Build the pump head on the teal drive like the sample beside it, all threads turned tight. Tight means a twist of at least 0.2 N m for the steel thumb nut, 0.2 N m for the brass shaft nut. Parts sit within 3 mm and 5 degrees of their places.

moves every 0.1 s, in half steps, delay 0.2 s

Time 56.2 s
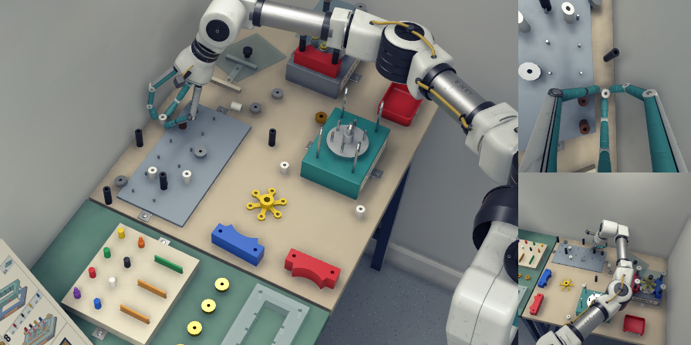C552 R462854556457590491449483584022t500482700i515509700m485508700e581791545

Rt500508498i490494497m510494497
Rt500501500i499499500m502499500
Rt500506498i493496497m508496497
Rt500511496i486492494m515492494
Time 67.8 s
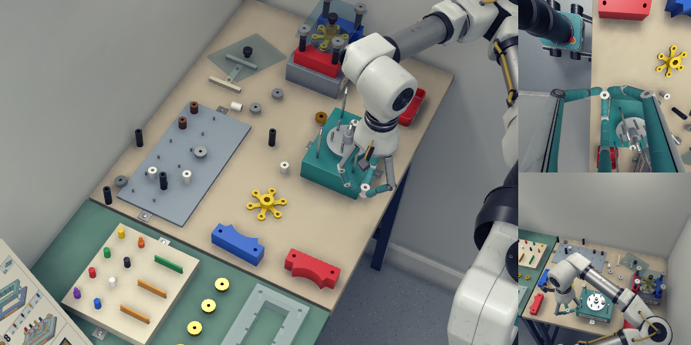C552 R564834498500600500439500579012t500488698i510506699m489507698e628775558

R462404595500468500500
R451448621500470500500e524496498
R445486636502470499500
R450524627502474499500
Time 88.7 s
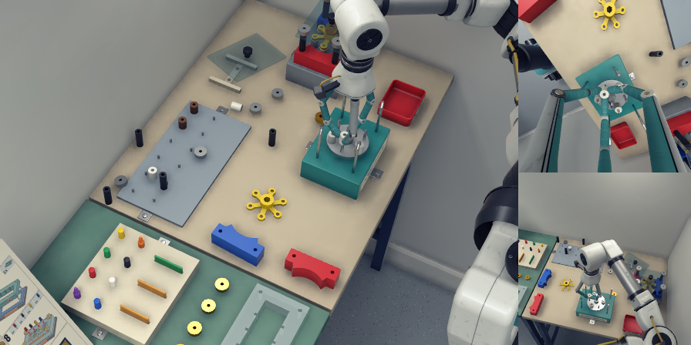C552 R555830526501600498493502600011t500487699i511506698m490506698e636774557

hold
hold
hold
R501512497e513500500
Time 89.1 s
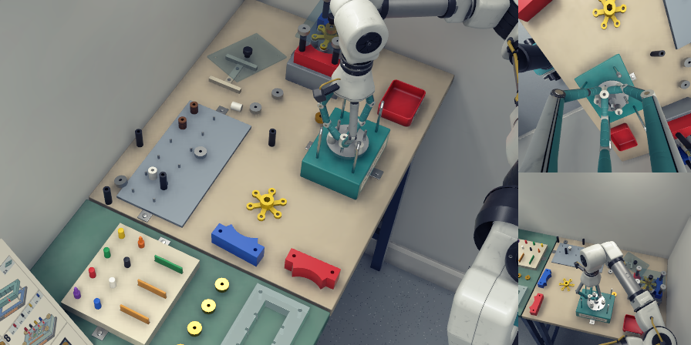C552 R555832526501600498493502600011t500487699i511506698m490506698e636774557

R501526497
R501534497
R501534497
R500522496
hold
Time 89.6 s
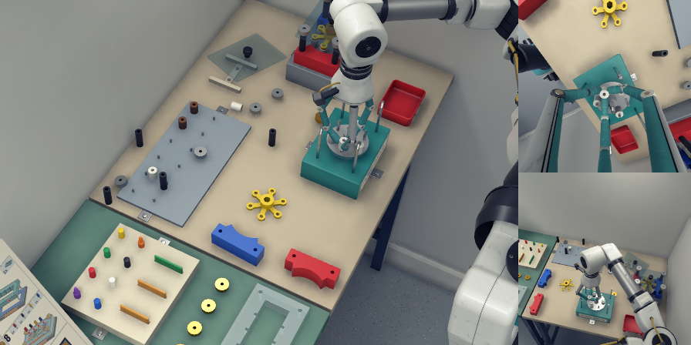C552 R555835526501600498493502600011t500487699i511506698m490506698e637775557

hold
hold
Rt500511496i489492495m511491495
Rt500504499i496497499m504497499
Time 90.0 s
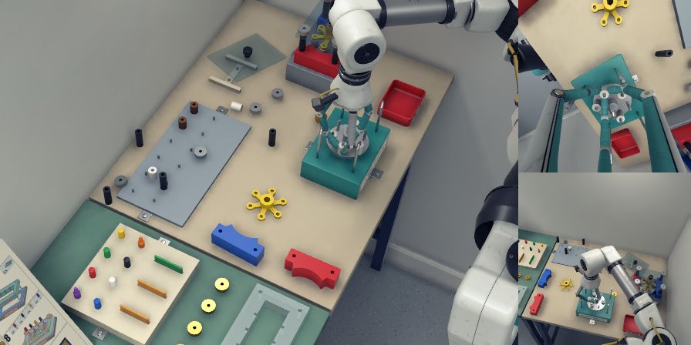C552 R555838525501600498493502600011t500487699i511506698m490506698e637775557

Rt500499500i501500500m499500500
Rt500499500i501501500m499501500
Rt500498500i501501500m499501500
Rt500498500i502501500m498501500
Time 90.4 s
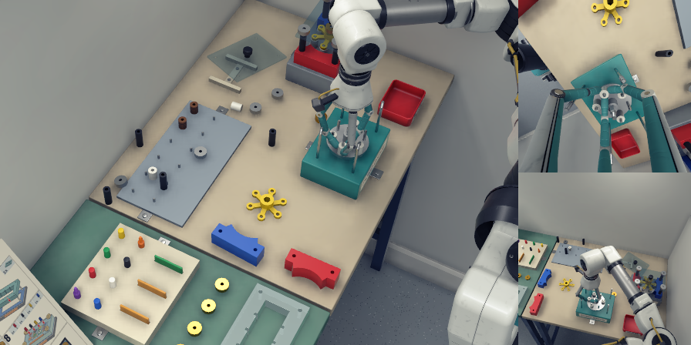C552 R555838525501600498493502600014t500486699i512506699m489507699e637775557

Rt500496500i503502500m496502500
Rt500497500
Rt500498500i503502500m497502500
Rt500499500m498501500
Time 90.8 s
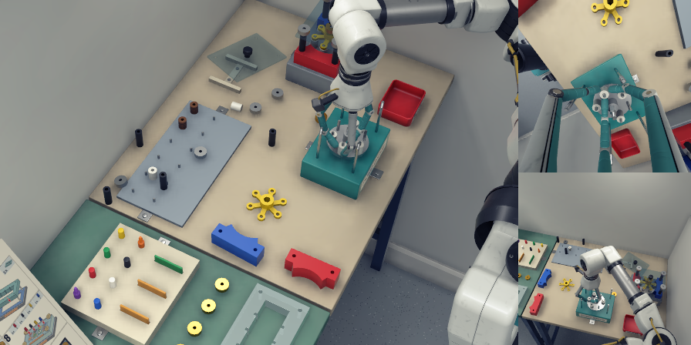C552 R555838525501600498493502600020t500483699i514508699m486508699e637776557

R501494497i502501501
R501480497t500499501
R499458498m499500501
R499426498500504500500t500499500
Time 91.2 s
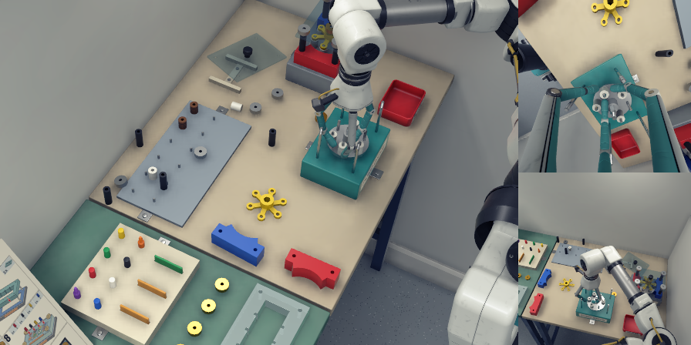C552 R555838525501600498493502600026t500481699i518510699m483510699e637776557

R494400497500506500500
R468386495500510500500
R436390491500512500500e428454497
R396426488502516499500e394456493
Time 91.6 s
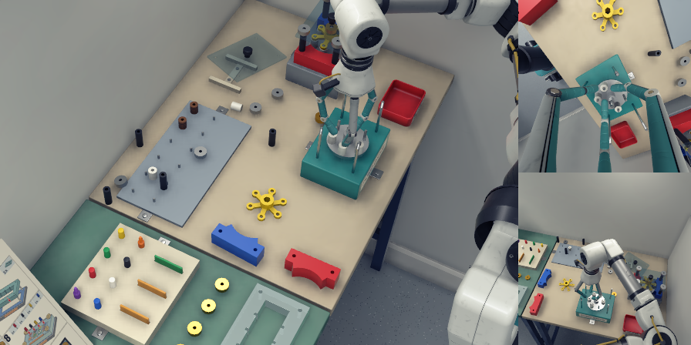C552 R555829526501600498495502600028t500480699i518510700m482510700e636773557

R367470485502518499500e378468488
R352512482503518501500
R347536482503520501500
R348546483503520501500
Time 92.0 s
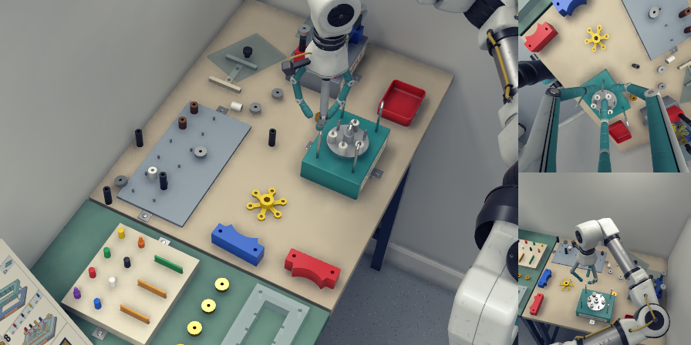C552 R538816524501600498504502600028t500479699i518510700m482510700e620766556

R348550483503522501500
R349552485502522504500
R348552483502522504500
R349552485502522504500
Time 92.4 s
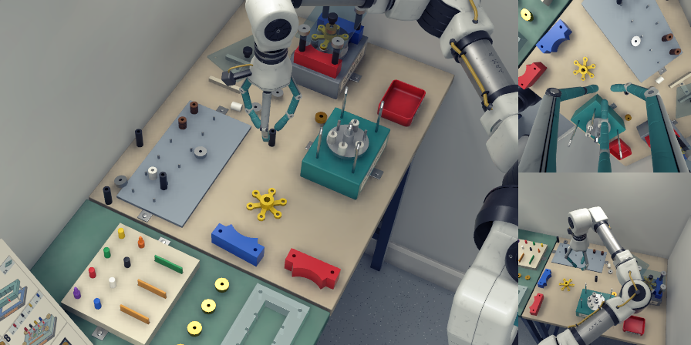C552 R513823522502600499516501599028t500479699i518510700m482510700e597766551

R348552483504520503500
R348552483504518503500
R351550484504516503500
R361548486502514504500
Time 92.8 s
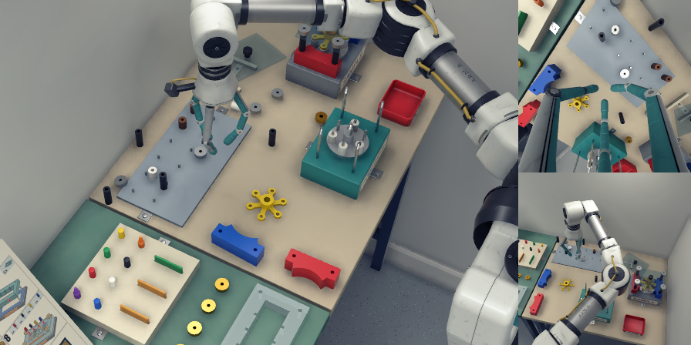C552 R491831521501600499526501596028t500479699i518510700m482510700e576769542

R377542486502512504500
R404532490502508504500
R432522491502506504500
R461512496
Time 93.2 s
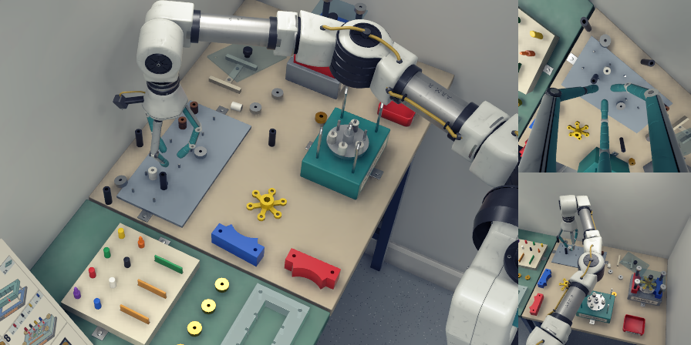C552 R465840518501600499535500594028t500479699i518510700m482510700e556772525

R483504498
hold
hold
hold
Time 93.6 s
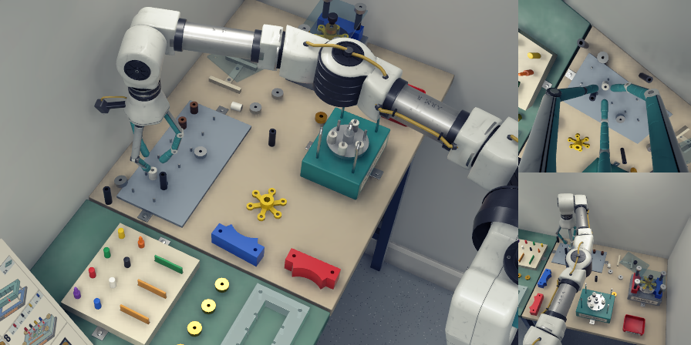C552 R458842518500600500537500593028t500479699i518510700m482510700e548774515

hold
R501518497
R501538497
R501554497502500499500
R501554497
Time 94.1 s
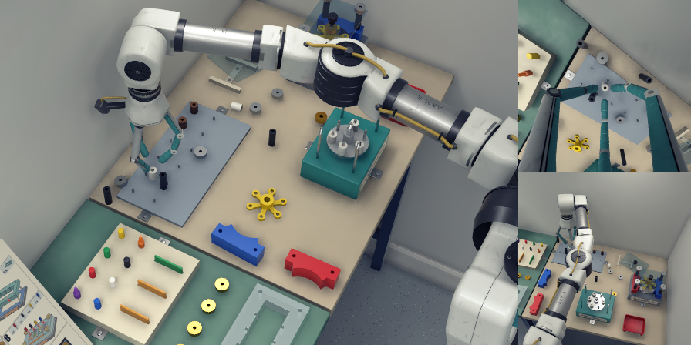C552 R458844518500600500537500593028t500479699i518510700m482510700e548774515

R503538496
R503520496
hold
hold
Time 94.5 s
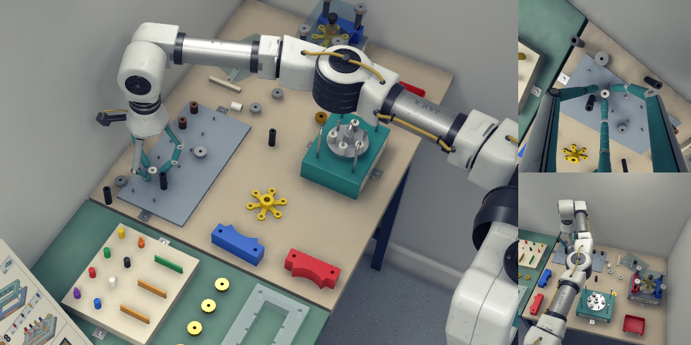C552 R458852518500600500537500593028t500479699i518510700m482510700e548779515

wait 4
R503496496
hold
hold
Rt500502500i497499500m503498500
Rt500504500i495498500m505497500
Rt500504500i495497500m505497500
Rt500504500i496498500
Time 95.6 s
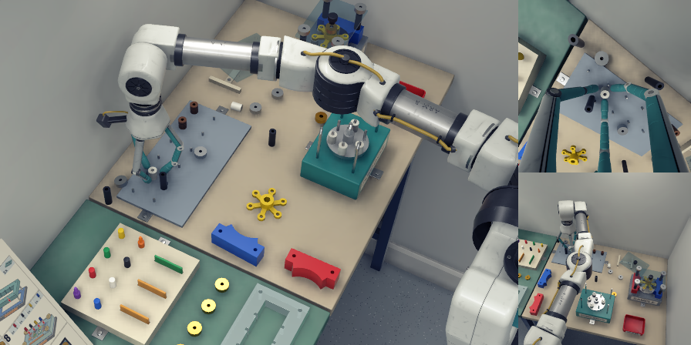C552 R458852518500600500537500593027t500480699i517510700m483510700e548779515

Ri497498499m504498499
Rt500507498i491495496m510494496
Rt500501500i498498499m503498499
Rt500507498i492495497m508495497
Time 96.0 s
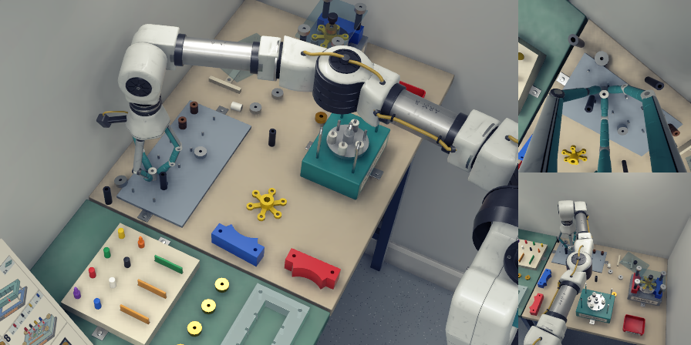C552 R458852518500600500537500593016t500485699i512507700m488507700e548779515

Rt500512496i485491495m515491494
Rt500515494i482490492m518490492
R504494498t500514495i484491493m516490493
R504478498500502500500t500511496i486491494m515490494
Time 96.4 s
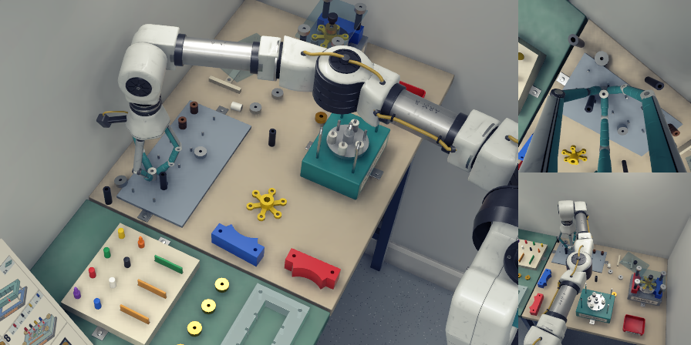C552 R458852518500600500537500593012t500486699i510506699m490506699e548779515

R511460499500506500500t500512496i485490494m516489493
R539446504500516500500
R576442514500528500500
R613444526500546500500
